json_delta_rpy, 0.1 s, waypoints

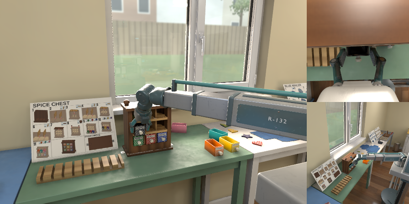R 702 399 953, 52 1 -86, 2 -100 0, 67. Base. Camera -249 652 1318, 92 -31 -23, -32 -95 0

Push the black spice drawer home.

{"arm": {"position": {"x": -29.7, "y": -0.4, "z": -4.0}, "rotation": {"roll": 0.1, "pitch": -3.6, "yaw": 0.0}}, "base": {"forward": 0.0, "left": 0.5, "turn_left": 0.0}}
